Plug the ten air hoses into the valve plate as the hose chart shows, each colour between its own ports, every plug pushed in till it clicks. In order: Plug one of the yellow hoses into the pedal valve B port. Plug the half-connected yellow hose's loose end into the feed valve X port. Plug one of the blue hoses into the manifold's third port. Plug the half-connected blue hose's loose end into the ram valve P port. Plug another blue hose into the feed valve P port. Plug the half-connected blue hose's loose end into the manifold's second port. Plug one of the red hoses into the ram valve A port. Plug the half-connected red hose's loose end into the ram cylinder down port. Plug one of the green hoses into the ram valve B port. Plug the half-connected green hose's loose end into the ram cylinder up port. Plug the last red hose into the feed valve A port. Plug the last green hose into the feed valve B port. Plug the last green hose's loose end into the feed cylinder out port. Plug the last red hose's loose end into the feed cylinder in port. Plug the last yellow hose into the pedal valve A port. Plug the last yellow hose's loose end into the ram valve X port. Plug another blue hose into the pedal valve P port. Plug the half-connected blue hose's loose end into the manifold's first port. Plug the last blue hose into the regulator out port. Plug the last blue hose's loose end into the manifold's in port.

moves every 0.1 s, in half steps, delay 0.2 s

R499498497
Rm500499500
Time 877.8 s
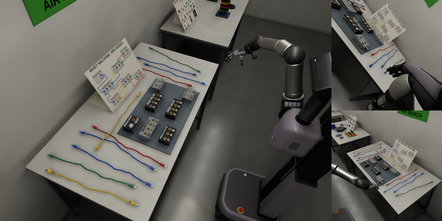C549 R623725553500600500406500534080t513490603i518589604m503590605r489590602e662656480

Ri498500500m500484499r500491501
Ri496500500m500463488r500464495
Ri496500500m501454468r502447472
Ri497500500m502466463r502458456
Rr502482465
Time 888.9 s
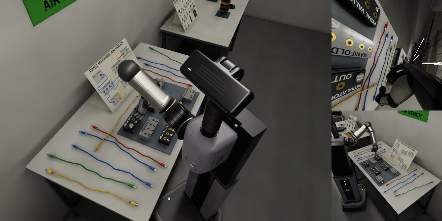C549 R468743450430572493523513404015t514520591i514559591m505537563r491534555e470650433

R488490481498424503500
R488488484497426498500e489504487
R489486487493428492500
R491486488493432484500
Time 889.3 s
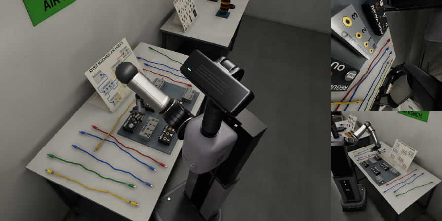C549 R466742445440569460565515426015t514520591i514559591m505537563r491534555e468650430

R493492489493442480500
R494496490495454476500
R498498492497470482500
hold
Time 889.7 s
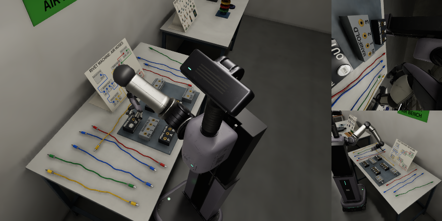C549 R465740443465572440588504453015t514520591i514559591m505537563r491534555e465653427

hold
hold
hold
R479504481495506504500
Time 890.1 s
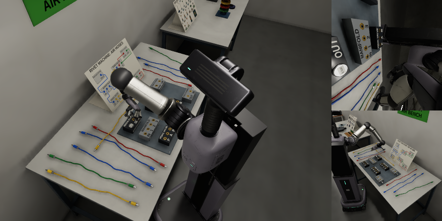C549 R466740443472573438591500459015t514520591i514559591m505537563r491534555e464654426

R456510460492510507500
R428514437485516510500
R411518423481522512500
R402516410476526514500
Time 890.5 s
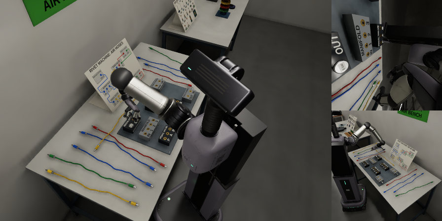C549 R461741439469570436590501456015t514520591i514559591m505537563r491534555e464654427

R399514407473528514500e502510520
R401508403470530512500
R401502403468530511500
R406494404467532509500
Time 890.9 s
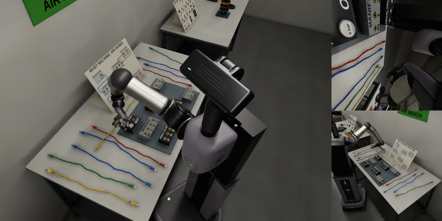C549 R442744423453557433582499442015t514520591i514559591m505537563r491534555e464656429

R407490405464532507500
R411484407462534506500
R413478410459534504500e501530531
R418472415457534503500e501532531
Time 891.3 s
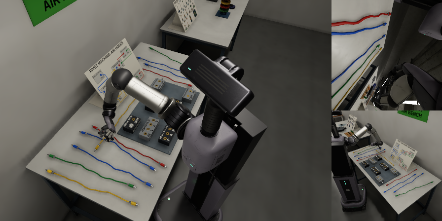C549 R426743407439541433570490430015t514520591i514559591m505537563r491534555e463659432

R419466420455534502500e500538532
R420462426454536499500
R422460431451536497500
R424456440449536496500
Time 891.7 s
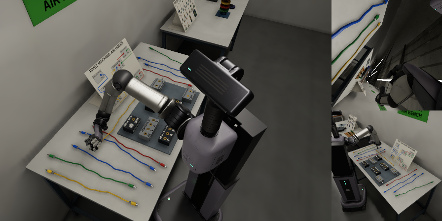C549 R413738395427526436558474423015t514520591i514559591m505537563r491534555e463665437

R428454449447536495500
R431452460447536492500
R433450468443538490500
R434452478442538489500
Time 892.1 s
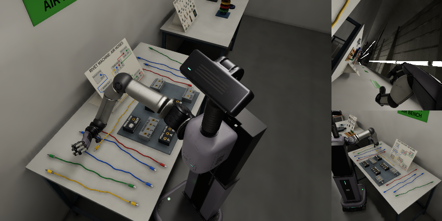C549 R399730384415510449539447425015t514520591i514559591m505537563r491534555e462673439

R436452486441538491500
R441458498439538490500
R445460507439538490500
R449466519438538487500
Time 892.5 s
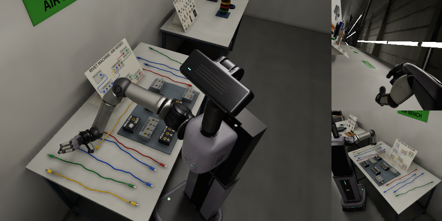C549 R388722382407501464523425438015t514520591i514559591m505537563r491534555e460679437

R453470526438538487500
R458478533435538488500
R463484539435538488500
R468492546437540489500
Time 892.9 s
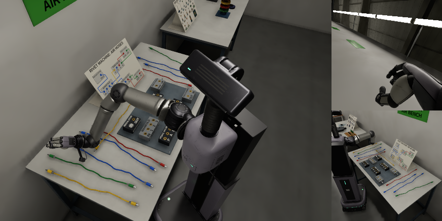C549 R379717386401499485506406466015t514520591i514559591m505537563r491534555e458684434

R474498552438540487500
R479506555438540487500
R485512558438540487500
R491518559440540488500
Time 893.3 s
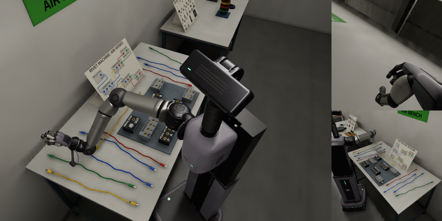C549 R373716395400504507496400502015t514520591i514559591m505537563r491534555e457687431

R497524561440540488500
R504532560440540488500
R510538559442542489500
R514542555442542489500
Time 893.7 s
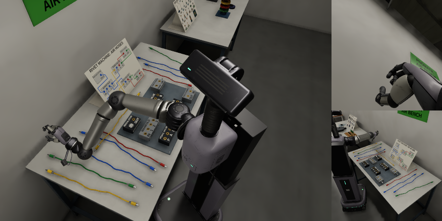C549 R372721407406519527494410542015t514520591i514559591m505537563r491534555e456690429

R521546552444542488500
R525550549444544488500
R531552546444544488500
R536556542444544488500
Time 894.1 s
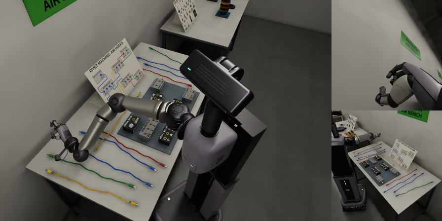C549 R375729416416536540502429570015t514520591i514559591m505537563r491534555e456692428

R539556537447544488500
R543558530447546488500e504518505
R546558524448546486500
R551558520448546486500
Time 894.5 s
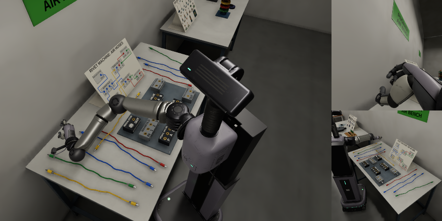C549 R380738423428553545516450585015t514520591i514559591m505537563r491534555e456694428

R552556514450546487500
R556554507450548487500
R553550501452546486500
R539534500465532489500
